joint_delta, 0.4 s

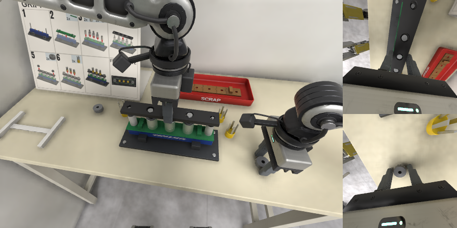R joints 87 69 -102 138 -102 81 -12, 290 -232 865, 0 0 -100, 99 -14 0, 42. L joints 115 15 -107 106 -69 75 -15, 366 8 973, 0 1 -100, 99 -15 0, 36. Torso joints 380. Base. Head 1 49. Camera 118 1 1250, 65 1 -76, 1 -100 0

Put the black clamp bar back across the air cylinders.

R500501500500499500500500 L490498492504487490506464 B500500500
